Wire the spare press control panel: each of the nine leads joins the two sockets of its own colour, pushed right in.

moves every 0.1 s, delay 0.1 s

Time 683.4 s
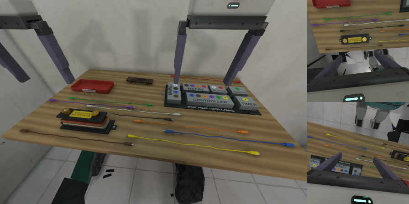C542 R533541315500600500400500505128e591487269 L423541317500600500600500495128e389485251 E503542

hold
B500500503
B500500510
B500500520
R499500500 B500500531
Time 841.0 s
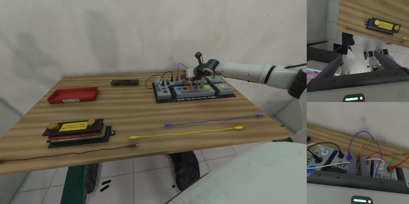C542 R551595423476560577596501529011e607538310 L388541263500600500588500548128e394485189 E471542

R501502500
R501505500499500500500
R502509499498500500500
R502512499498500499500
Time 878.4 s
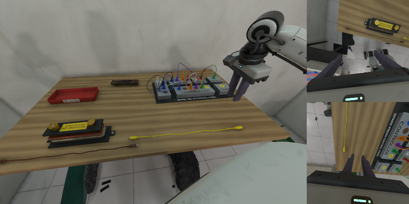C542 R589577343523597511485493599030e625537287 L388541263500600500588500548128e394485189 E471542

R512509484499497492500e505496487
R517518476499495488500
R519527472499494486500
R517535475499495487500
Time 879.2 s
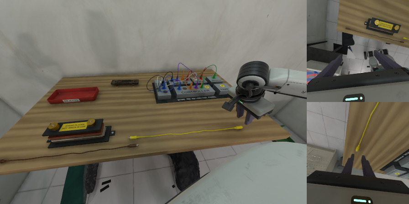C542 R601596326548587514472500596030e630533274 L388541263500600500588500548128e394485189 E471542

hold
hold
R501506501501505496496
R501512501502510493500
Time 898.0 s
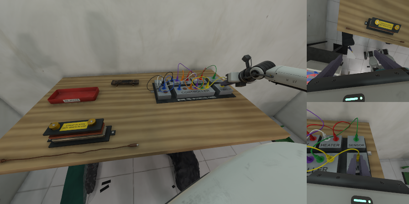C542 R616597405503570571600500495012e627535284 L388541263500600500588500548128e394485190 E471542

hold
hold
R499499499
R499491491
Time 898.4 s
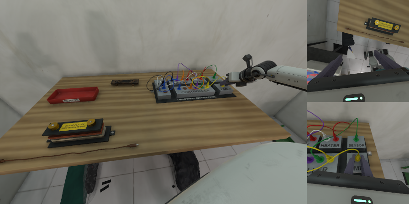C542 R615597404502570571600501495022e627535284 L388541263500600500588500548128e394485189 E471542

R499482482500500499504e507497483
R499473474499500499500e509497474
R498468468498498499500e509496470
R496465464497495497500
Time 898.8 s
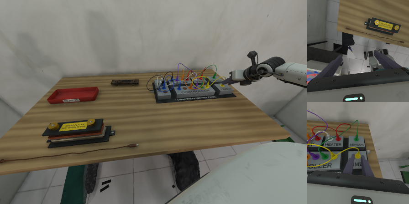C542 R615590397503570571600500495026e629534276 L388541263500600500588500548128e394485189 E471542

R493465462495493495500
R486468462493490493500
R478472462491488491500
R470479463490487491500
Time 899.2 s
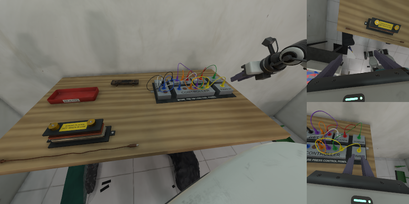C542 R612575381502574567600493506026e632532264 L388541263500600500588500548128e394485189 E471542

R463486466490487491500e499498504
R457492470491487491500e498500512
R453497473491486491500e496500521
R452500474490486490500e495503529
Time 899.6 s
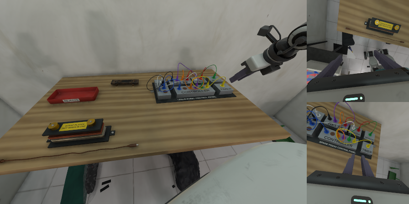C542 R596567366501582557595481526026e632530264 L388541263500600500588500548128e394485189 E471542

R452501475490487490500
R452501475490487491500
R451501475490486491500
R452501475491487491500
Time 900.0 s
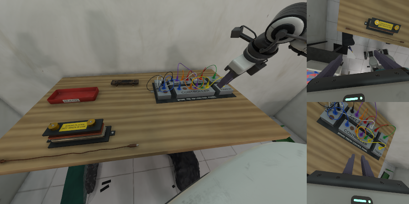C542 R576568354504589545584472547026e628532279 L388541263500600500588500548128e394485189 E471542

R455501477491488491500
R466500482493490493500
R476500488495493496500e479502526 Le500500501
R482501490496495497500e486491516 Le500500501
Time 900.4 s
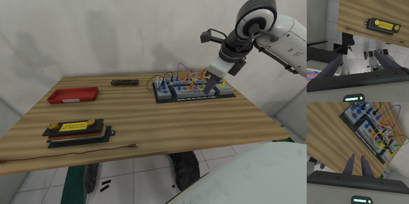C542 R557568344509593535569469565026e616538301 L388541263500600500588500548128e394485189 E471542

R483500491496496497500e487486512
R482500491496496497500e488486512
R473501486495493495500e478482519
R462501480493489492500e464475527
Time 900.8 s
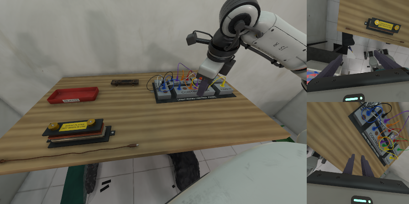C542 R549568340512595531563469571026e610533308 L388541263500600500588500548128e394485189 E471542

R455499477491487491500e455472529
R453500475491487491500e450470525
R454501475491488491500e447465518
R454500476491488492500e445463511
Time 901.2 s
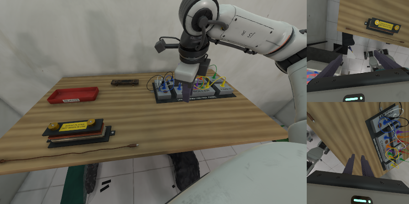C542 R531568330520596522545471585026e590521320 L388541263500600500588500548128e394485189 E471542

R454500476491487492500e444463504
R454500475491487492500e441464497
R454501475491487492500e439466490
R455503476492487492500e438471485
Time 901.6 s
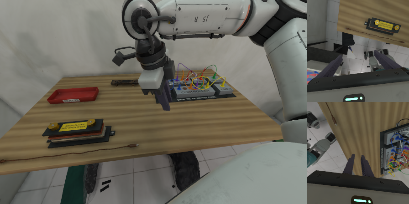C542 R510568319530594514524478595026e564504322 L388541263500600500588500548128e394485189 E471542

R456509477492488492500e438486487
R458517478491488492500e439501489
R463527481491488492500e444508488
R470536484493488493500e450518491
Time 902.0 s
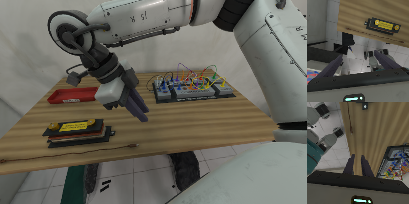C542 R491572309541591508504489599026e536497316 L388541263500600500588500548128e394485189 E471542

R478542488494490494500e460526496
R484546492495493496500
R490541495
R494533496499498500500
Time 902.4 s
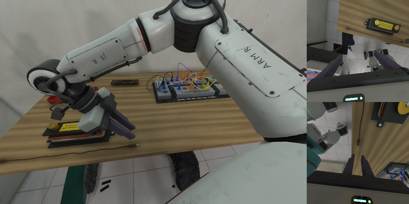C542 R480589304550587506489499599026e517508313 L388541263500600500588500548128e394485189 E471542

R496520498
hold
R500501500
hold
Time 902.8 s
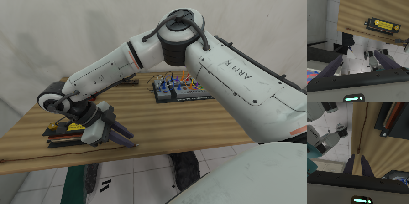C542 R479599302550586506487500599026e513513313 L388541263500600500588500548128e394485189 E471542

hold
R500504500501500497500
R501511501501500493500
R500515501501500492500
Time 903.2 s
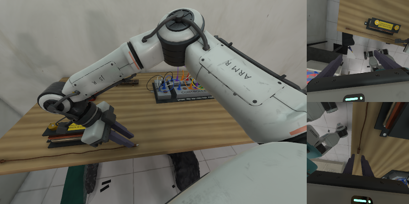C542 R479600303551586507487500599026e512514313 L388541263500600500588500548128e393485189 E471542

R500515500501500493500
R500514500501500496500
R500513500
R500508500
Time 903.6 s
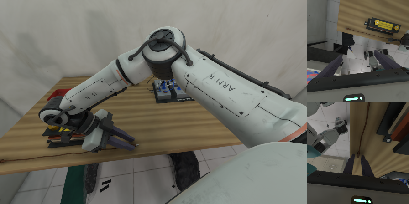C542 R479606303560580508487500599026e506521310 L388541263500600500588500548128e394485189 E471542

R500503500
R500501500500500500474
hold
hold
hold
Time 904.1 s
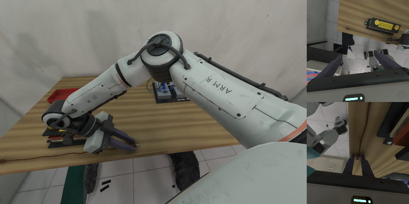C542 R479608303560580508487500599026e505522310 L388541263500600500588500548128e394485189 E471542

hold
hold
hold
hold
R503490501
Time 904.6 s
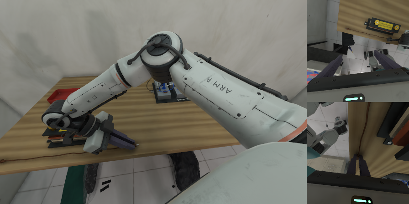C542 R479608303560580508487500599012e505522310 L388541263500600500588500548128e394485189 E471542

R506478502501501501500
R510467505503503504500
R516463507504505507500
R522468509506508510500
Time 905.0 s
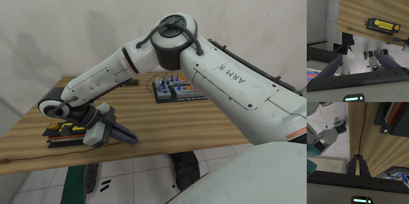C542 R482597304556582509490496599012e511515312 L388541263500600500588500548128e394485189 E471542

R527477511507510511500e547468510
R530486513508510512500
R531493513508510512500
R533498514508510512500
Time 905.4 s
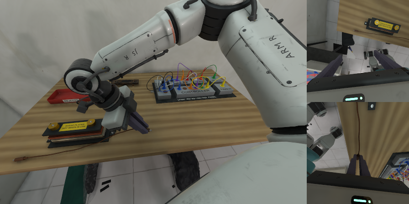C542 R494588310541590512506484599012e532501317 L388541263500600500588500548128e394485189 E471542

R535500516508510512500
R538501517508510512500
R539502518508510512500e565499496
R540501522508510512500e569506491
